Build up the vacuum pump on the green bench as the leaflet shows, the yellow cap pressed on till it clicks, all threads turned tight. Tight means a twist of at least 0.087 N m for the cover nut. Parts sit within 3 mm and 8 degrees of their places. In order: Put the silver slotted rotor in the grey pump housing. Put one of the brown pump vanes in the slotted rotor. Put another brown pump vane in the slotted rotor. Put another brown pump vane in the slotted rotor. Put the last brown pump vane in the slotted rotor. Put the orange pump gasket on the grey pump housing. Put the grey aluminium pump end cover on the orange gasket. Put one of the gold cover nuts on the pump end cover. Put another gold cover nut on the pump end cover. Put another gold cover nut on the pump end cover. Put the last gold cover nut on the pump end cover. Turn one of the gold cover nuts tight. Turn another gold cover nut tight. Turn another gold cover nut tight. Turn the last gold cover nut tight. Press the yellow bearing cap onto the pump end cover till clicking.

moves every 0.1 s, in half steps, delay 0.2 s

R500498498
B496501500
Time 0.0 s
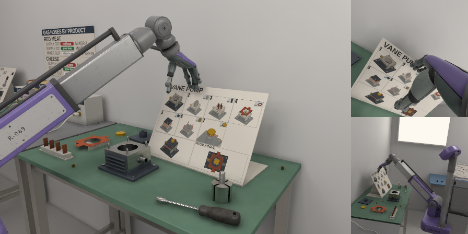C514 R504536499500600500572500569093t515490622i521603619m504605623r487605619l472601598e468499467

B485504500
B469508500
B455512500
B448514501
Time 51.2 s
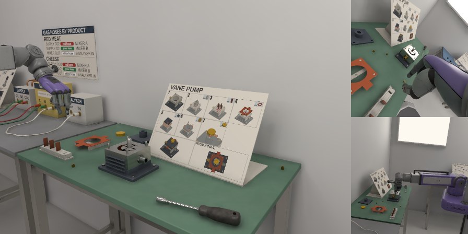C514 R393559504501600500589499454005t515530622i516565622m507536586r491531579l482532570e359508487

R473604510
R490596501501504504500
R498574498
R499542496
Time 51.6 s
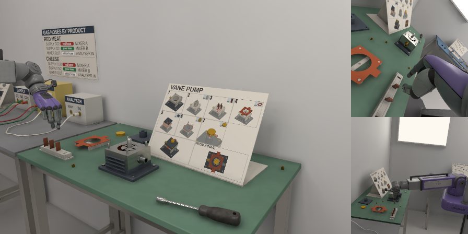C514 R384576508501600499581499441005t515530622i516565622m507536586r491531579l482532570e352521497

hold
R500500498
hold
hold
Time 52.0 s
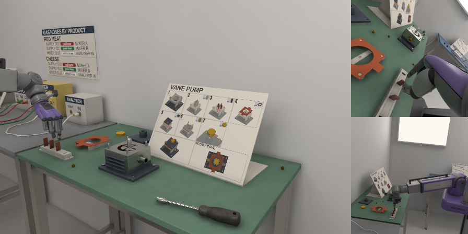C514 R383583508500600500581500441005t515530622i516565622m507536586r491531579l482532570e352529497

R502512498
R504524497500502500500
R504530497
R502526498
R499516496
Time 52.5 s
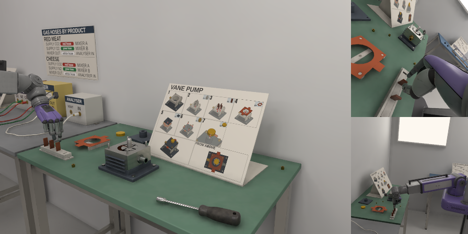C514 R384586508500600500581500441005t515530622i516565622m507536586r491531579l482532570e353531497

hold
hold
hold
Rt500502500i499502500
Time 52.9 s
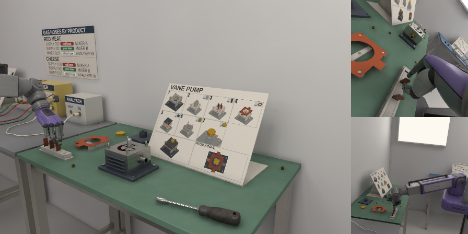C514 R384589508500600500580500441005t515530622i516565622m507536586r491531579l482532570e353534497

Rt500505500i500499500
Rt500505500i500499500
Rt500505500
Rt500504500i500498500
Rt500504500i500498500
Rt500504500i500497500
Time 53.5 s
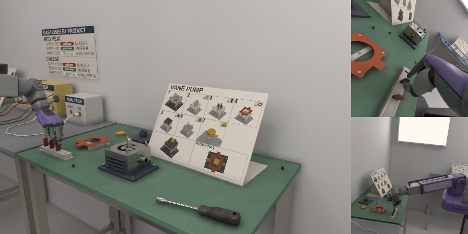C514 R384589508500600500580500441000t515536622i515564622m507536586r491531579l482532570e353534497

Rt500504500i501496499
Rt500504500i501495499
Rt500505500
Ri499504501
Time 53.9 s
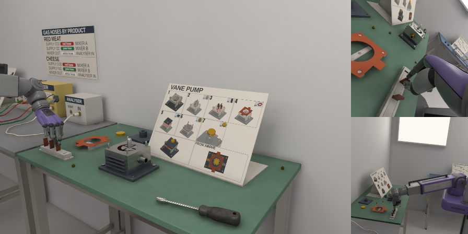C514 R384589508500600500580500441000t515539622i516560622m506537587r491531579l482532570e353534497

hold
Ri500502501
Ri500496499
hold
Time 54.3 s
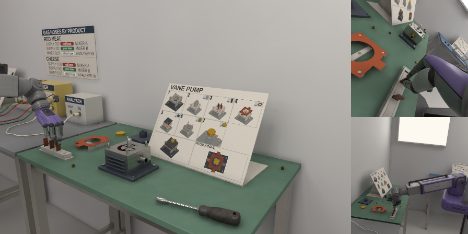C514 R384589508500600500580500441000t516540623i516563622m506537587r491531579l482532570e353534497

Ri500496499
Ri500499500
Rt499503499i499505501
Rt500506497i499506501
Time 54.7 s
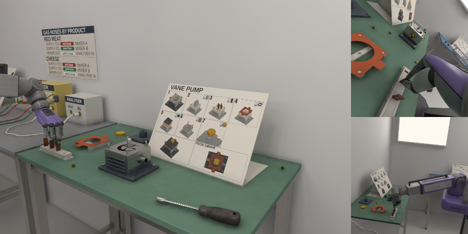C514 R384589508500600500580500441000t516540623i516559621m506537587r491531579l482532570e353534497

Rt500512495i500497499m500498497r500499496l501500498
Rt500513495i501492498m500498496l501499496
Rt499501500i500499500m500499500r500500499l500501501
Rt499500499i500502500
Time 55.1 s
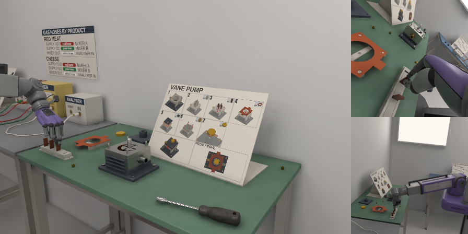C514 R384589508500600500580500441000t516542622i516562622m506537587r491531578l482532570e353534497

Rt500505497i501497500m500498498r500500499l500500501
Rt500510496i501493499m500498496r500499496l501499496
Rm500498496l502499496
Rt500507498i500495499l501500498
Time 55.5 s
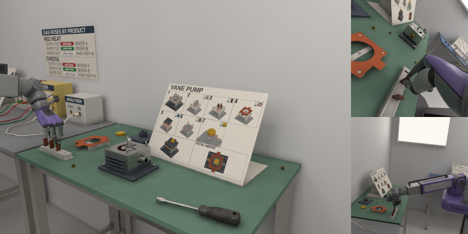C514 R384589508500600500580500441000t516542621i516560622m506537586r491531577l482532569e353534497

Rt500500499i500499500m500499499r500500501l500501502
Rt499492500i499503501m500500501r500501503l500500504
Rt499490500i499505501l500500504
Rt499490501r500501502l500501502
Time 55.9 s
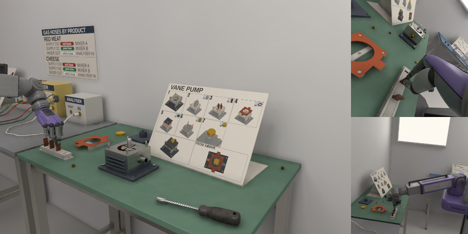C514 R384589508500600500580500441000t516541622i516559622m506536584r491531575l483531566e353534497

Rt500494500m500500502r500500501l500501502
Rt500498500
hold
hold
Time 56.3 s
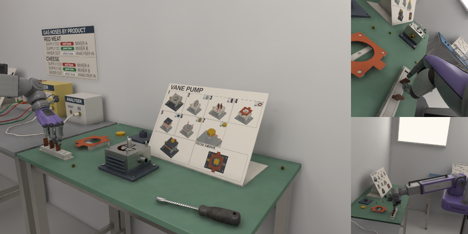C514 R384589508500600500580500441004t515531622i516564622m506537586r491532578l482532569e353534497

hold
Rt500504500i501497499
Rt500505500i501495499
Rt500505500i500498500
Rt500504500i499503501
Rt500504500
Rt500504500i500499500
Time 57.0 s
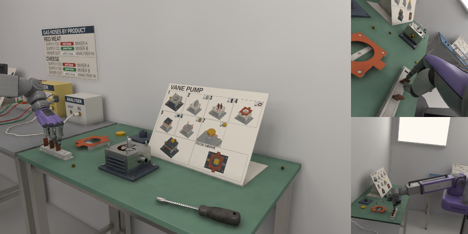C514 R384589508500600500580500441000t515536622i516560622m506536587r491531579l482532570e353534497

Rt500504500i501496499
Rt500504500i501495499
Rt500504500
Ri499504501
